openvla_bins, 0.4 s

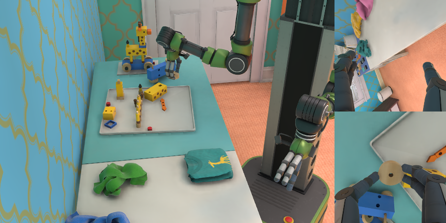R 35 -188 1942, 3 83 56, -47 51 -72, 41, tips 0 -29 145, 12 29 146, -12 29 147. L 359 215 1178, -43 90 -11, 43 31 85, 126, tips 0 75 145, 12 -74 147, -12 -74 147. Base. Camera 1029, -4 -83 -56

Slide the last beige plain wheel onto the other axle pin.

76 87 151 126 102 109 52 128 128 128 128 128 128 128 128 128 128 128 128 128 128 128 255 128 128 128 128 128 128 128 128 128 128 128 128
